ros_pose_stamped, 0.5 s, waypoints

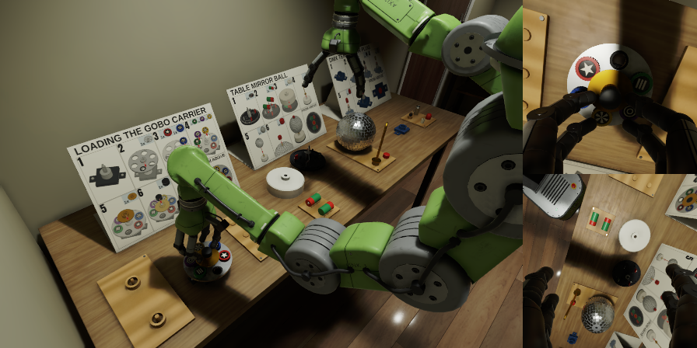R 648 38 369, 0 2 -100, 70 71 1, 126, tips 18 -74 147, 18 74 147, -18 74 147, -18 -74 147. L 470 469 74, 0 0 -100, -58 81 0, 32, tips 18 24 147, 18 -24 147, -18 -24 147, -18 24 146. Base. Camera -61 517 699, 74 -29 -61, -35 -94 2
right_pose: {position: {x: 0.6485, y: 0.0379, z: 0.3690}, orientation: {x: -0.378, y: -0.926, z: -0.008, w: 0.003}}
right_gripper: {position: 0.1261}
right_thumb: {thumb_x: 0.0184, thumb_y: -0.0738, thumb_z: 0.1467}
right_index: {index_x: 0.0184, index_y: 0.0737, index_z: 0.1467}
right_middle: {middle_x: -0.0184, middle_y: 0.0737, middle_z: 0.1467}
right_ring: {ring_x: -0.0184, ring_y: -0.0736, ring_z: 0.1467}
left_pose: {position: {x: 0.4704, y: 0.4686, z: 0.0742}, orientation: {x: 0.307, y: -0.952, z: 0.002, w: 0.001}}
left_gripper: {position: 0.0322}
left_thumb: {thumb_x: 0.0181, thumb_y: 0.0244, thumb_z: 0.1472}
left_index: {index_x: 0.0184, index_y: -0.0238, index_z: 0.1467}
left_middle: {middle_x: -0.0184, middle_y: -0.0236, middle_z: 0.1466}
left_ring: {ring_x: -0.0184, ring_y: 0.0236, ring_z: 0.1463}
base: {forward: 0.0000, left: 0.0000, turn_left: 0.000}

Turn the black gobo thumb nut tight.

right_pose: {position: {x: 0.6483, y: 0.0377, z: 0.3690}, orientation: {x: -0.378, y: -0.926, z: -0.008, w: 0.003}}
left_pose: {position: {x: 0.4518, y: 0.4756, z: 0.0743}, orientation: {x: 0.783, y: -0.621, z: 0.002, w: 0.000}}
left_gripper: {position: 0.0321}
left_thumb: {thumb_x: 0.0181, thumb_y: 0.0245, thumb_z: 0.1472}
left_index: {index_x: 0.0184, index_y: -0.0236, index_z: 0.1468}
left_middle: {middle_x: -0.0184, middle_y: -0.0237, middle_z: 0.1466}
left_ring: {ring_x: -0.0184, ring_y: 0.0234, ring_z: 0.1462}
